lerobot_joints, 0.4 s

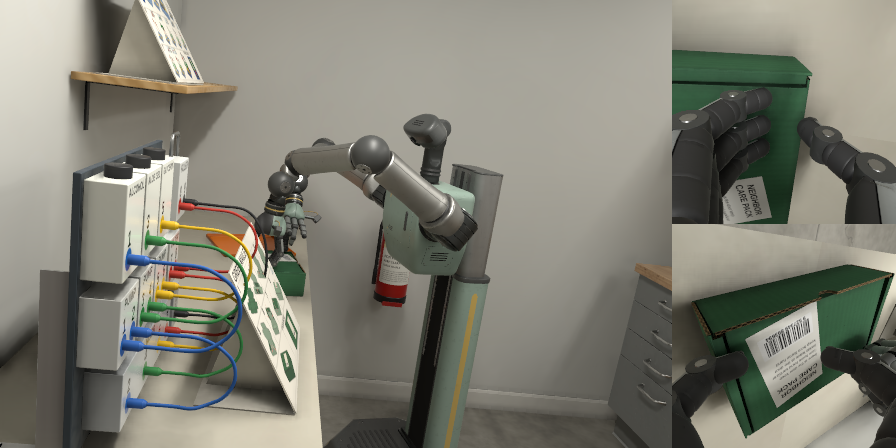R joints 122 57 -113 130 -48 16 82, 455 -103 948, 15 54 -83, -1 84 55, 52, tips 0 -36 132, 23 103 129, 0 34 133, -23 102 130. L joints 125 12 -117 93 -67 25 -12, 567 39 943, 14 0 -99, 99 -3 14, 20, tips 0 20 145, 23 -18 147, 0 -18 147, -23 -18 147. Torso joints 608. Base. Camera 912 1725 1451, -31 -93 -21, -95 29 13
{"right_j1.pos": 122.5, "right_j2.pos": 57.4, "right_j3.pos": -112.7, "right_j4.pos": 129.8, "right_j5.pos": -47.6, "right_j6.pos": 16.1, "right_j7.pos": 81.9, "right_grip.pos": 42, "right_thumb_x.pos": 0.0, "right_thumb_y.pos": -35.6, "right_thumb_z.pos": 131.5, "right_index_x.pos": 23.0, "right_index_y.pos": 102.7, "right_index_z.pos": 128.9, "right_middle_x.pos": 0.0, "right_middle_y.pos": 34.4, "right_middle_z.pos": 133.2, "right_ring_x.pos": -23.0, "right_ring_y.pos": 101.5, "right_ring_z.pos": 130.2, "left_j1.pos": 124.5, "left_j2.pos": 11.7, "left_j3.pos": -117.0, "left_j4.pos": 93.1, "left_j5.pos": -67.1, "left_j6.pos": 24.5, "left_j7.pos": -11.6, "left_grip.pos": 16, "left_thumb_x.pos": 0.0, "left_thumb_y.pos": 19.9, "left_thumb_z.pos": 144.9, "left_index_x.pos": 23.0, "left_index_y.pos": -18.1, "left_index_z.pos": 146.6, "left_middle_x.pos": 0.0, "left_middle_y.pos": -18.2, "left_middle_z.pos": 146.6, "left_ring_x.pos": -23.0, "left_ring_y.pos": -18.2, "left_ring_z.pos": 146.6, "t1.pos": 607.6, "forward.pos": 0.0, "left.pos": 0.0, "turn_left.pos": 0.0}

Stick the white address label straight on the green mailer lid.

{"right_j1.pos": 123.4, "right_j2.pos": 59.9, "right_j3.pos": -109.0, "right_j4.pos": 129.2, "right_j5.pos": -46.3, "right_j6.pos": 21.0, "right_j7.pos": 83.1, "right_grip.pos": 42, "right_thumb_x.pos": 0.0, "right_thumb_y.pos": -36.6, "right_thumb_z.pos": 131.8, "right_index_x.pos": 23.0, "right_index_y.pos": 102.3, "right_index_z.pos": 129.1, "right_middle_x.pos": 0.0, "right_middle_y.pos": 35.0, "right_middle_z.pos": 133.2, "right_ring_x.pos": -23.0, "right_ring_y.pos": 102.9, "right_ring_z.pos": 129.3, "left_j1.pos": 123.6, "left_j2.pos": 11.5, "left_j3.pos": -117.5, "left_j4.pos": 93.5, "left_j5.pos": -66.5, "left_j6.pos": 23.2, "left_j7.pos": -11.1, "left_grip.pos": 20, "left_thumb_x.pos": 0.0, "left_thumb_y.pos": 20.2, "left_thumb_z.pos": 145.6, "left_index_x.pos": 23.0, "left_index_y.pos": -22.3, "left_index_z.pos": 147.9, "left_middle_x.pos": 0.0, "left_middle_y.pos": -22.2, "left_middle_z.pos": 148.6, "left_ring_x.pos": -23.0, "left_ring_y.pos": -26.0, "left_ring_z.pos": 149.4, "t1.pos": 606.7, "forward.pos": 0.0, "left.pos": 0.0, "turn_left.pos": 0.0}
